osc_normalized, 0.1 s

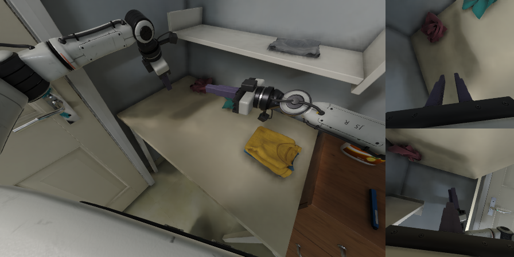R 571 64 1029, 39 90 -19, -92 37 -11, 0. L 651 272 971, 42 0 -91, -64 -70 -30, 28. Base. Head 14 49. Camera 146 19 1288, 64 16 -75, 25 -97 0

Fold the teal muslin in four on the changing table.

[0.047, 0.006, 0.060, 0.082, 0.001, -0.044, 0.99, 0.000, 0.000, 0.000, 0.000, 0.000, 0.000, 0.56, 0.000, 0.000, 0.000, 0.000, 0.000]
